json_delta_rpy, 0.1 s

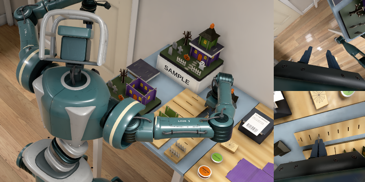R 499 -375 67, 0 1 -100, -99 15 0, 2. L 470 314 198, -1 -1 -100, -82 -57 1, 48. Base. Camera -681 -666 1320, 61 36 -71, 58 -81 9

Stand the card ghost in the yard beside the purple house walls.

{"right": {"position": {"x": -7.9, "y": 14.2, "z": 13.4}, "grip": 0.00}}
